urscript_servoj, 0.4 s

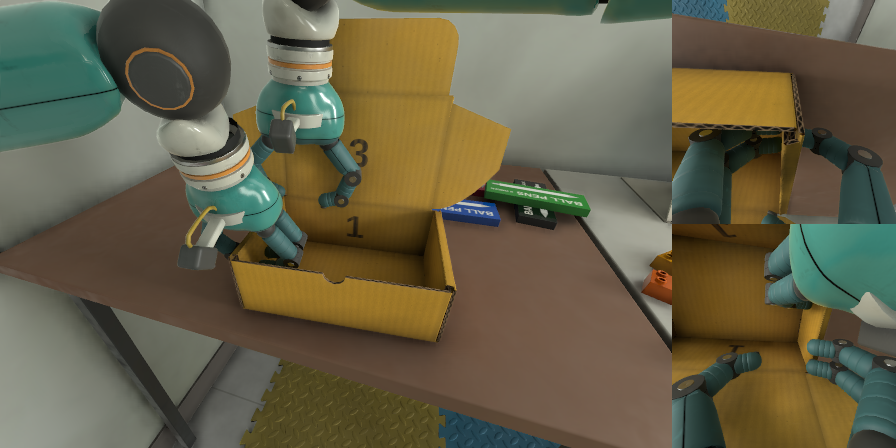R joints 86 4 -61 56 67 -86 -34, 494 135 865, 6 9 -99, -17 98 8, 44, tips 0 -31 130, 12 30 131, -12 30 131. L joints 48 47 -50 115 45 -91 -24, 437 169 808, 27 0 -96, -1 100 0, 4, tips 0 14 130, 12 -8 127, -12 -7 130. Torso joints 477. Base. Head 13 34. Camera 194 20 1049, 81 19 -56, 23 -97 0
servoj([1.5010, 0.0692, -1.0729, 0.9791, 1.1633, -1.5004, -0.5993]) # right
rq_move(166) # right
set_thumb([0.000, -0.031, 0.130]) # right
set_index([0.012, 0.030, 0.131]) # right
set_middle([-0.012, 0.030, 0.131]) # right
servoj([0.8400, 0.8281, -0.8642, 2.0144, 0.7920, -1.5865, -0.4229]) # left
rq_move(246) # left
set_thumb([0.000, 0.014, 0.130]) # left
set_index([0.012, -0.008, 0.127]) # left
set_middle([-0.012, -0.007, 0.130]) # left
set_torso([0.477])
set_base([0.000, 0.000, 0.0000])
set_head([0.2276, 0.5921])

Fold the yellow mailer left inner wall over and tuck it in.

servoj([1.4698, 0.0464, -1.0914, 0.9318, 1.1409, -1.4559, -0.6251]) # right
set_middle([-0.012, 0.030, 0.130]) # right
servoj([0.8420, 0.8276, -0.8639, 2.0097, 0.7941, -1.5859, -0.4263]) # left
rq_move(255) # left
set_thumb([0.000, 0.011, 0.129]) # left
set_index([0.012, -0.006, 0.125]) # left
set_middle([-0.012, -0.005, 0.129]) # left
set_base([0.000, 0.000, -0.0002])
